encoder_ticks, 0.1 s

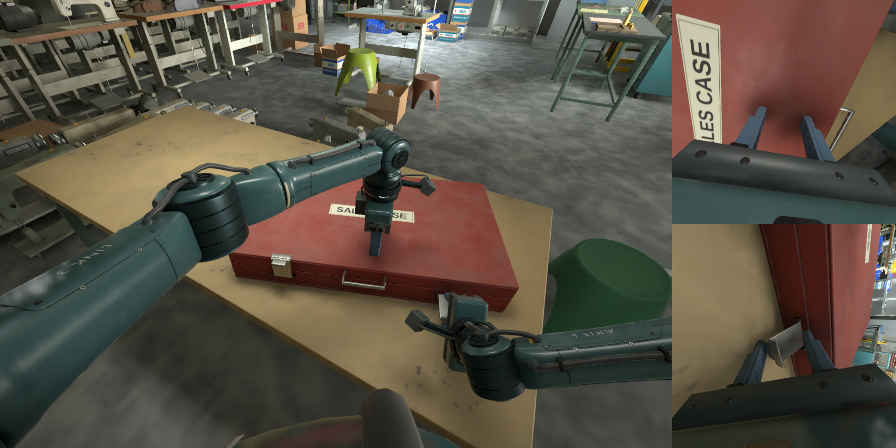R joints 77 40 -123 120 5 -74 23, 455 -158 37, 76 -2 -65, 65 -1 76, 50. L joints 77 -2 -81 45 74 -87 -45, 571 -7 98, 0 0 -100, -100 2 0, 49. Torso joints 395. Base. Head 8 42. Camera 110 12 549, 74 10 -67, 14 -99 0
2923,2501,653,3417,2109,1201,2314,50,2925,2022,1127,2559,2894,1054,1537,49,395,0,0,2048,2139,2525

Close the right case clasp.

2936,2508,659,3426,2140,1211,2300,50,2915,2023,1122,2558,2889,1068,1538,49,394,0,0,2048,2139,2525
